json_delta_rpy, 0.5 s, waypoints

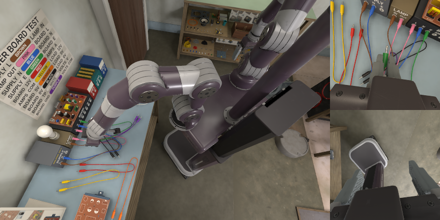R 188 -353 226, 0 0 -100, -35 -94 0, 94. L 236 591 155, 26 41 -87, 85 -53 1, 11. Base. Camera -104 428 872, 35 -27 -90, -56 -83 4

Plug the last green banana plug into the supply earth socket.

{"right": {"position": {"x": 0.2, "y": 0.5, "z": -0.1}, "rotation": {"roll": 0.0, "pitch": 0.1, "yaw": 0.0}}, "left": {"position": {"x": 11.7, "y": 97.2, "z": -57.3}, "rotation": {"roll": 0.4, "pitch": -0.3, "yaw": -11.9}, "grip": 0.00}, "base": {"forward": -0.1, "left": -0.1, "turn_left": 0.0}}
